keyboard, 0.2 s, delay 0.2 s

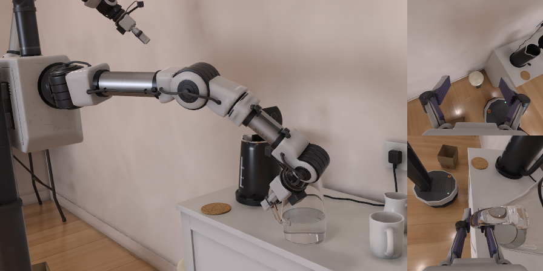R 142 435 1178, -34 64 69, 83 -14 54, 16. L -229 10 1983, 67 73 13, 19 0 -98, 96. Camera 1361, -1 20 98, 100 7 0

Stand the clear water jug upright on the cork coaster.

R> r18 s1 i2 q4 l1 x16
